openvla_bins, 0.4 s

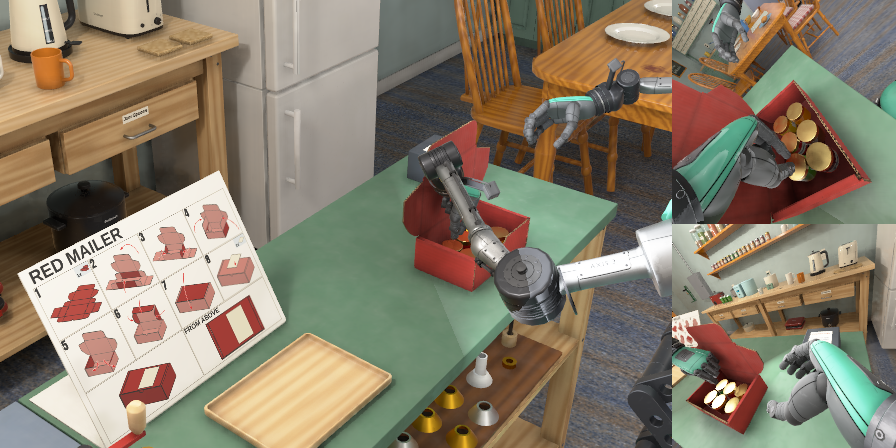R 451 -186 1931, -51 81 -30, -82 -35 45, 49, tips 15 15 125, 21 79 125, 4 79 125, -13 79 121, -27 81 109. L 242 13 1773, -10 83 55, -60 39 -70, 0, tips 15 -36 125, 16 -57 126, 6 -44 74, -10 -40 66, -21 -39 59. Base. Camera 1805, 1 -86 -50

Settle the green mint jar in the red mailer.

93 134 133 92 138 150 130 128 128 128 128 128 128 128 128 128 128 128 128 128 128 128 127 134 132 128 128 128 0 128 128 128 128 128 128 128 128 128 128 128 128 128 128 128 128 128 128
